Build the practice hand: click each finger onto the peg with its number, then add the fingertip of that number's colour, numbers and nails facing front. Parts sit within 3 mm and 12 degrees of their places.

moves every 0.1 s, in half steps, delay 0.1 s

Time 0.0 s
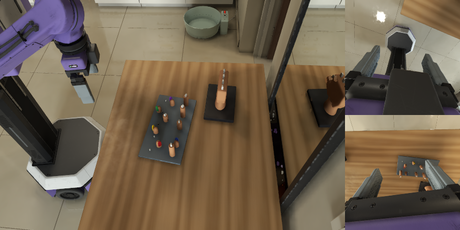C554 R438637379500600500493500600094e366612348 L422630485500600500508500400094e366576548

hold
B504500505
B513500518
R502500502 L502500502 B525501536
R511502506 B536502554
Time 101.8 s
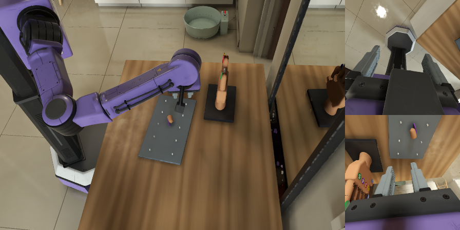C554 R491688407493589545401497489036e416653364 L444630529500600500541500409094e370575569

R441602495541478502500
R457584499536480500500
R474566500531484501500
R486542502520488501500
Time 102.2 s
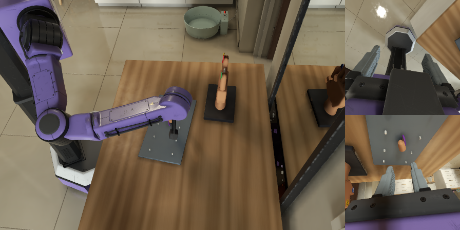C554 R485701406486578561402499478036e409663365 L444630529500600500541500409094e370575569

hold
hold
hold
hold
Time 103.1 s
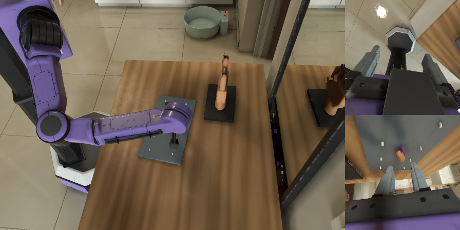C554 R484709406486576563402500479036e408665366 L444630529500600500541500409094e370575569

R498536500
R498524500
R500516500
hold
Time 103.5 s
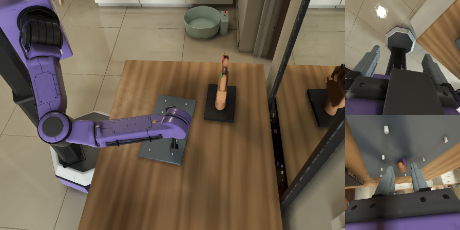C554 R484713406486576563402500479036e408667366 L444630529500600500541500409094e370575569

hold
hold
R500500500500500500464
hold
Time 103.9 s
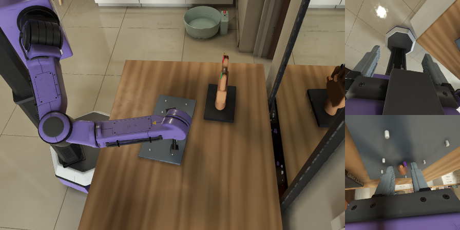C554 R484714406487576563402500479034e408667366 L444630529500600500541500409094e370575569

hold
hold
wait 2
R498484500
R498468500498500500500
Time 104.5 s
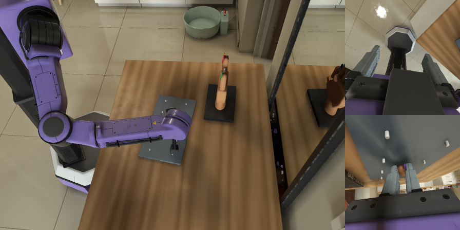C554 R484714406487576563402500479018e408667366 L444630529500600500541500409094e370575569

R500456498488500498500
R501450496475500496500
R501450494458500490500
R501450492444500489500
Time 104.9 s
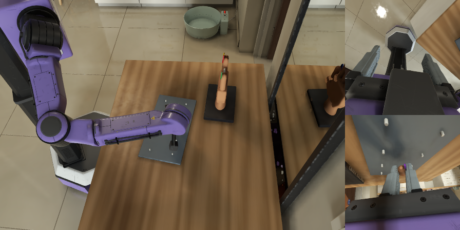C554 R484708405488581557402500479018e408664365 L444630529500600500541500409094e370575569

R501450494435500486500
R502450498431500487500
R501454504431500487500
R498460512429500487500
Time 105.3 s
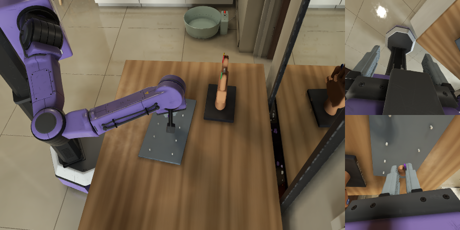C554 R485700404494596527402500480018e409656363 L444630529500600500541500409094e370575569

R495476521429500485500
R494494527429500485500
R494514525431500485500
R495528521431500487500
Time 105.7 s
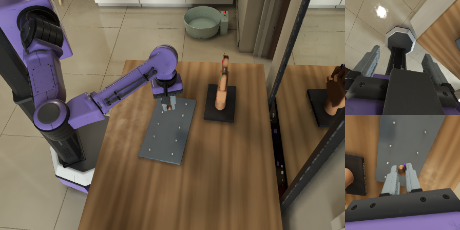C554 R484697408503599485402500480018e417647363 L444630529500600500541500409094e370575569

R496538515431498487500
R498542511431498487500
R499542504431498485500
R498542502431500485500
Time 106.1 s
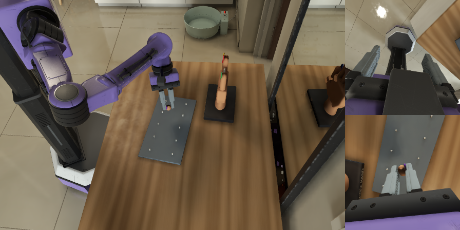C554 R483702410509588454402499480018e432634370 L444630529500600500541500409094e370575569

R500542500439500487500
R500542500450500490500
R500530500468498493500
R500518500
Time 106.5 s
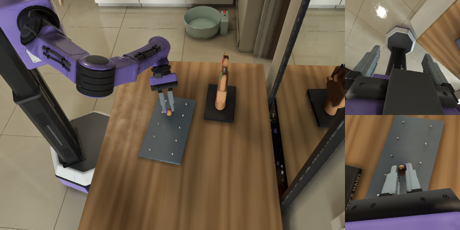C554 R483709410515568428402500480018e447628385 L444630529500600500541500409094e370575569

hold
hold
hold
hold
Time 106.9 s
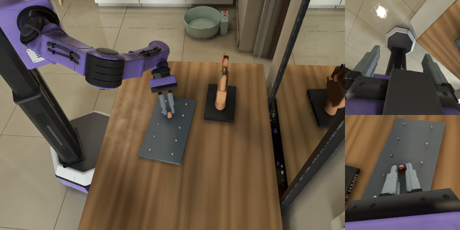C554 R483710410516565425402500479018e448628386 L444630529500600500541500409094e370575569

R500500500
R500504500
R500510498
R498514498500502500500
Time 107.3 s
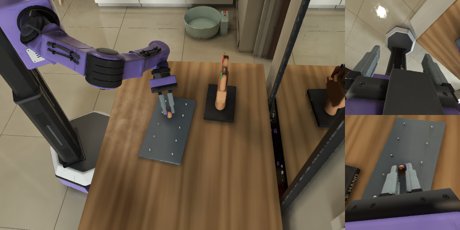C554 R483711410516565425402500479018e448628386 L444630529500600500541500409094e370575569

R500516500
R500514500
R500516500
R500514500
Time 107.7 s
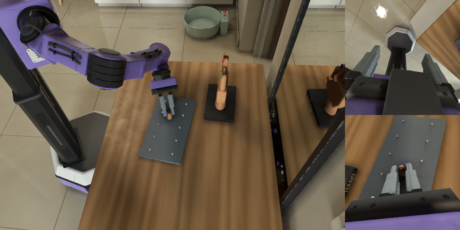C554 R483713409516564425402500480018e449629387 L444630529500600500541500409094e370575569

R500500500 B500500500
hold
hold
hold
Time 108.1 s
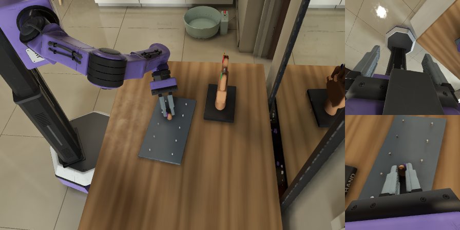C554 R483713409516564425402500480018e449629387 L444630529500600500541500409094e370575569

hold
hold
R500500500500500500522
hold
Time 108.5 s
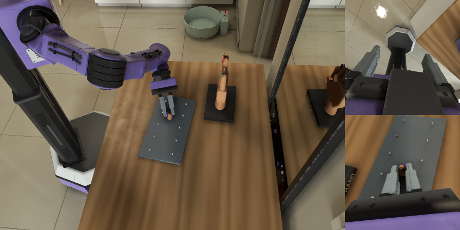C554 R483713409516564425402500480032e449629387 L444630529500600500541500409094e370575569

hold
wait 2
R500490500
R500476500
R500456500
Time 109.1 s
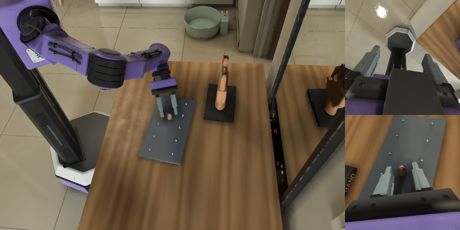C554 R484712409516564425402500480040e449629387 L444630529500600500541500409094e370575569

R500436500
R498426500
R498422500
R498438500
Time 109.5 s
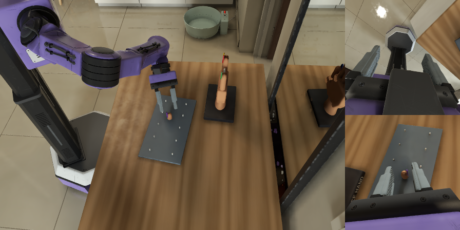C554 R483701409516565425402501480040e446625384 L444630529500600500541500409094e370575569

R500460500
hold
R500494500
hold
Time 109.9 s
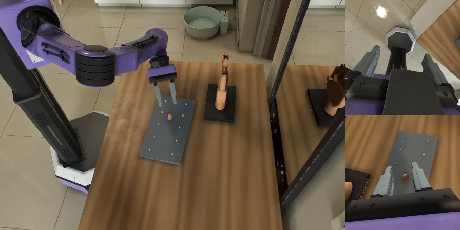C554 R483697409516565425402500480040e444623383 L444630529500600500541500409094e370575569

hold
R502504498511500502496
R502508498521500505500
R502514498538498508500
R500516498550498510500
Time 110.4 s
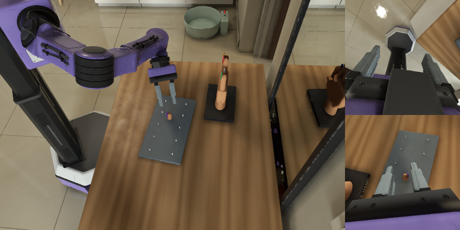C554 R484698409514571431402500480036e441625379 L444630529500600500541500409094e370575569

R500518500558498511500
R498518500561498513500
R501516504561498513500
R499514504561498513500
